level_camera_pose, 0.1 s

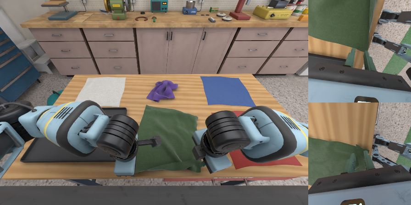R 164 449 127, 2 100 0, 26 0 -97, 26. L -75 448 116, 0 100 0, 0 0 -100, 26. Base. Head 0 49. Camera 1361, 0 75 66, 100 0 0
R541612282502600500526500403026 L481612279500600500500500400026 B500500500 E500500

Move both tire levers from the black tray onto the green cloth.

R541608284502600500527500404026 L481608280
